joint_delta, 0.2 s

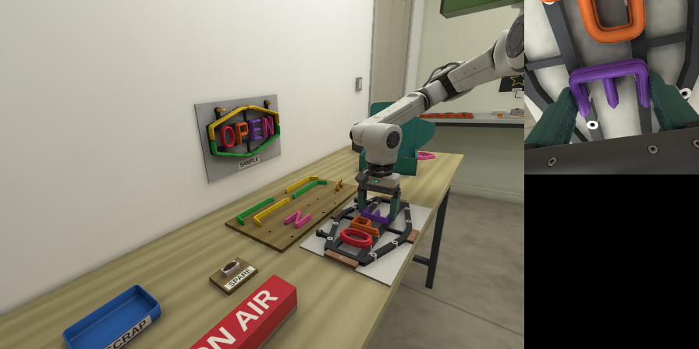R joints 67 81 -120 126 -116 72 -24, 601 -31 21, 0 0 -100, 100 -2 0, 79. Torso joints 512. Base. Camera 391 653 396, 66 -67 -33, -73 -68 -9

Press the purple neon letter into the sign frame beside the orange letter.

R500500500499500500500515
